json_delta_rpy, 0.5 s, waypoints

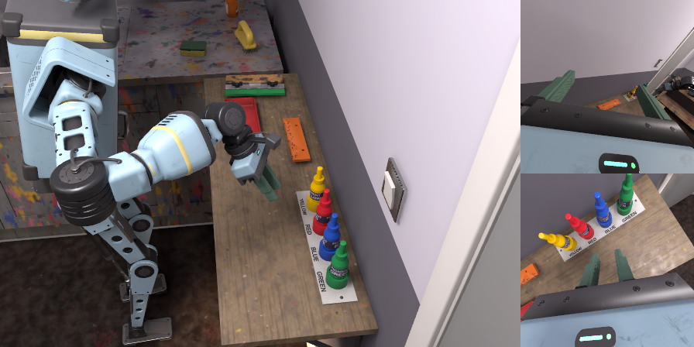R 405 -498 1092, 46 -23 -86, -46 -89 0, 28. L 472 211 1313, 67 -73 -11, -72 -68 13, 110. Base. Camera 178 -1293 1898, 18 72 -68, 97 -24 0

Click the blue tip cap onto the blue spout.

{"right": {"position": {"x": -2.2, "y": 1.0, "z": 0.3}, "rotation": {"roll": 0.2, "pitch": 0.3, "yaw": 0.0}}, "left": {"position": {"x": 0.5, "y": -0.1, "z": -0.1}, "rotation": {"roll": 0.0, "pitch": 0.1, "yaw": 0.0}}}
